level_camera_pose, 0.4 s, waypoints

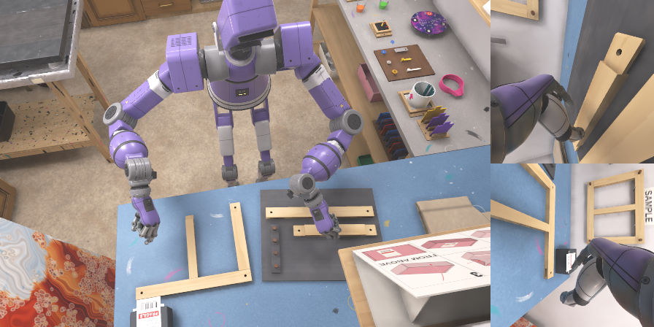R -384 1062 349, -48 71 -52, 73 1 -68, 32, tips 14 14 124, 15 79 125, 6 43 74, -10 40 66. L 276 1174 403, 71 71 0, 0 0 100, 30, tips 15 -15 124, 15 -78 125, 6 -43 74, -10 -41 66. Base. Camera 1230, -4 87 50, 100 4 0
R404765337452571448573501432032t500500500i500500500m500500500r500500500 L569794351571571500500500600030t500500500i500500500m500500500r500500500 B500500500

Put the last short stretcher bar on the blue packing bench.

R404765337452570447574500433032t500501500m500501499 L568801351571571499501500600030m500500499r500500499
